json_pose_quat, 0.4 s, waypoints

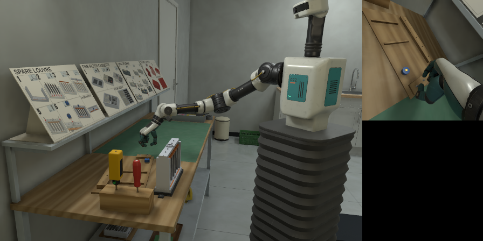R 435 -624 77, -1 0 -100, 100 -8 -1, 11, tips 17 27 106, 18 63 108, 7 43 74, -10 40 65, -21 39 59. Base. Camera 1118 667 580, -56 -80 -23, -82 57 2
{"arm": {"position": [0.435, -0.624, 0.077], "rotation": [0.004, -0.736, -0.677, 0.000], "gripper": 0.011, "thumb": [0.017, 0.027, 0.106], "index": [0.018, 0.063, 0.108], "middle": [0.007, 0.043, 0.074], "ring": [-0.010, 0.040, 0.065], "little": [-0.021, 0.039, 0.059]}, "base": [0.000, 0.000, 0.000]}

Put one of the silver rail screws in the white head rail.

{"arm": {"position": [0.432, -0.637, 0.056], "rotation": [0.002, -0.736, -0.676, 0.001], "gripper": 0.008, "thumb": [0.017, 0.030, 0.106], "index": [0.018, 0.064, 0.107], "middle": [0.006, 0.043, 0.075], "ring": [-0.010, 0.040, 0.066], "little": [-0.021, 0.039, 0.060]}}
